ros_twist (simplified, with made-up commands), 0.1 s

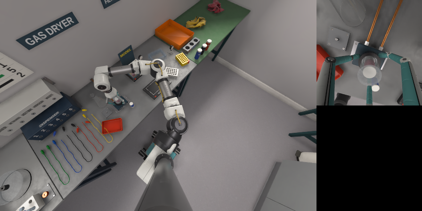R 549 -140 60, 0 0 -100, -28 -96 0, 66, tips 0 -39 199, 35 19 200, -34 21 200. Camera 65 -52 893, 21 -29 -93, -81 -59 0

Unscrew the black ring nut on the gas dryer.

twist: {linear: {x: 0.005, y: -0.001, z: 0.044}, angular: {x: 0.00, y: 0.00, z: 0.00}}
gripper: {position: 0.069}
thumb: {thumb_x: 0.000, thumb_y: -0.013, thumb_z: 0.000}
index: {index_x: 0.000, index_y: 0.000, index_z: 0.000}
middle: {middle_x: 0.000, middle_y: 0.000, middle_z: 0.000}
